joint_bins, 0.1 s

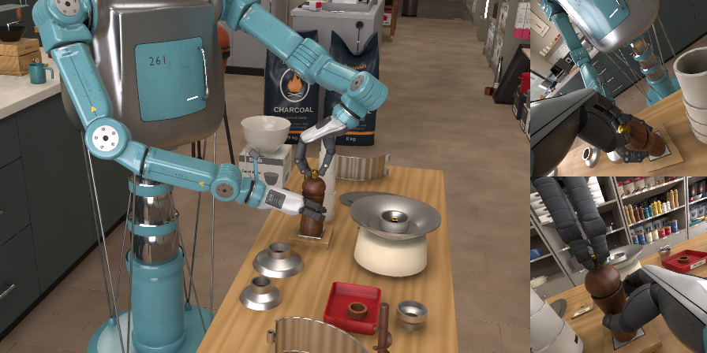R joints 30 1 -55 60 34 -9 58, 493 134 862, 2 87 -49, 100 -1 2, 38, tips 15 20 125, 21 72 125, 4 74 125. L joints 64 15 -50 50 84 -103 -104, 492 136 959, 0 0 -100, 68 74 0, 14, tips 14 -31 124, 24 -60 125, 6 -61 125. Torso joints 398. Base. Camera 1386 -863 1490, -67 63 -38, 68 73 2

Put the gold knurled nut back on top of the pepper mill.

128 128 128 128 128 128 128 61 128 128 128 128 128 128 128 128 128 116 139 137 153 125 145 166 54 129 131 128 128 126 128 128 126 128 128 128 128 128
